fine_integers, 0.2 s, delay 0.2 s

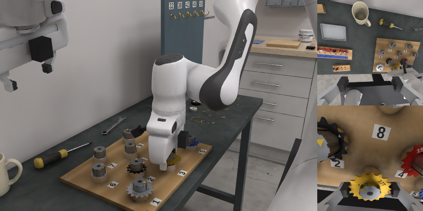R 440 5 49, 0 -1 -100, 21 -98 1, 71. L 597 283 330, 16 -12 -98, 9 -99 14, 80. Camera 93 626 477, 49 -80 -36, -85 -52 0
43989,494,4923,31179,3249,23,7056,59687,28311,33026,29951,1590,2287,8000

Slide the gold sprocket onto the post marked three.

44007,489,3616,31190,3233,33,5700,59677,28298,33025,29951,1590,2285,8000
